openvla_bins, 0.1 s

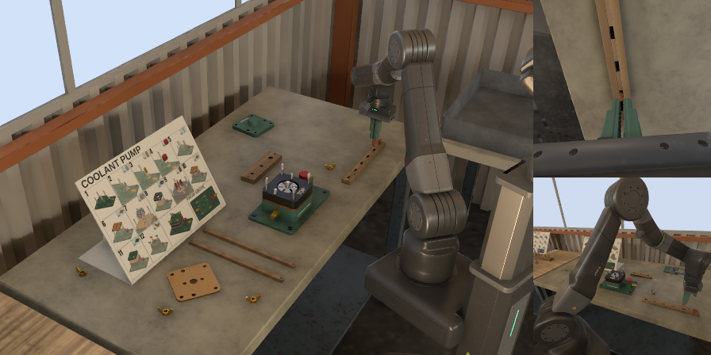R 363 -142 2204, -1 83 55, -83 -32 46, 4. Base. Camera 1169, 1 -83 -55

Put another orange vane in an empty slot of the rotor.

123 123 117 128 139 135 0 128 128 128
